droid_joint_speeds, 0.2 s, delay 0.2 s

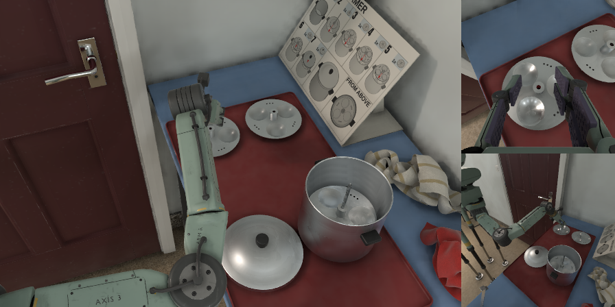R joints 36 85 -75 96 72 -68 -159, 874 189 95, 51 39 -77, 61 -79 0, 48. Torso joints 615. Camera 351 -474 914, 44 49 -75, 74 -67 0

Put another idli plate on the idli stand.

[0.04, -0.03, -0.19, 0.01, -0.06, 0.18, 0.03, 0.93, -0.008]
